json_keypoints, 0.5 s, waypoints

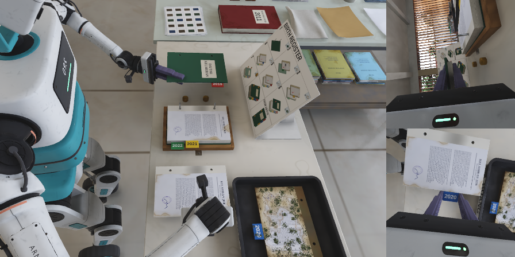R 451 -310 843, 4 24 -97, 99 -14 0, 48. L 471 241 896, 84 -55 -1, -1 0 -100, 16. Base. Camera 346 -534 1656, 14 56 -81, 98 -18 5
{"right": {"points": [446.9, -338.7, 959.0, 417.8, -304.8, 842.6, 484.7, -314.3, 842.8]}, "left": {"points": [370.8, 307.3, 897.1, 470.9, 241.3, 878.4, 471.3, 241.5, 914.0]}, "base": [0.0, 0.0, 0.000]}

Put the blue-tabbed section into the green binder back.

{"right": {"points": [471.3, -252.7, 1019.3, 446.8, -216.8, 903.8, 503.9, -225.0, 903.5]}, "left": {"points": [370.5, 307.2, 897.5, 470.8, 241.4, 887.5, 470.8, 241.3, 907.5]}}
